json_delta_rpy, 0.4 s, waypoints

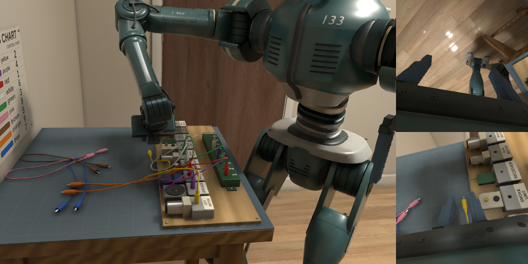R 305 -325 64, -42 -63 -65, -83 56 0, 26. L 379 334 227, 0 0 -100, 0 -100 0, 110. Base. Camera 862 368 444, -68 -63 -37, -69 72 5

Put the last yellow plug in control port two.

{"right": {"position": {"x": -0.7, "y": -0.9, "z": -5.0}, "rotation": {"roll": 0.2, "pitch": 0.1, "yaw": 0.1}}, "left": {"position": {"x": 0.0, "y": -0.9, "z": 0.6}}, "base": {"forward": -0.4, "left": 0.1, "turn_left": 0.0}}
